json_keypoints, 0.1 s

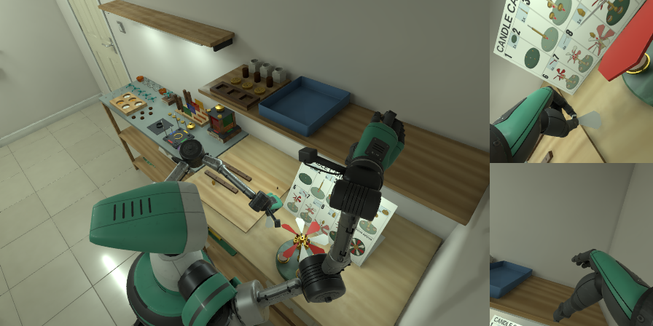R 465 -302 711, 63 44 -64, 73 -5 68, 96, tips 15 -12 123, 21 106 124, 4 106 125, -13 107 122, -28 104 102. L 475 23 97, -8 31 -95, -99 8 11, 0, tips 15 -39 124, 17 -54 125, 7 -44 67, -10 -41 60, -21 -41 54. Base. Camera -23 -514 1133, 43 58 -70, 75 -66 -9
{"right": {"points": [389.7, -355.5, 787.6, 422.9, -299.8, 671.1, 507.4, -305.0, 750.5], "thumb": [15.0, -12.0, 123.1], "index": [21.1, 105.7, 124.2], "middle": [4.0, 106.4, 125.3], "ring": [-12.5, 106.7, 121.6], "little": [-28.2, 104.4, 102.2]}, "left": {"points": [484.3, -14.0, 210.6, 465.0, 24.0, 97.9, 484.9, 22.3, 95.8], "thumb": [15.1, -39.5, 124.2], "index": [16.6, -54.4, 125.4], "middle": [6.8, -43.8, 66.6], "ring": [-10.2, -40.9, 59.6], "little": [-21.4, -41.1, 53.6]}, "base": [0.0, 0.0, 0.000]}

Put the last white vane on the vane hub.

{"right": {"points": [389.7, -355.7, 787.4, 422.9, -299.9, 671.0, 507.4, -305.2, 750.4], "index": [21.1, 105.6, 124.3], "middle": [3.9, 106.3, 125.3], "ring": [-12.6, 106.7, 121.6]}, "left": {"points": [475.8, -33.8, 204.3, 466.8, 26.0, 100.2, 486.7, 24.0, 99.2], "thumb": [16.1, -45.7, 122.4], "index": [17.4, -49.2, 123.3], "middle": [6.7, -43.8, 66.5], "ring": [-10.4, -41.1, 59.7], "little": [-21.0, -41.1, 53.3]}, "base": [0.1, 0.1, 0.000]}
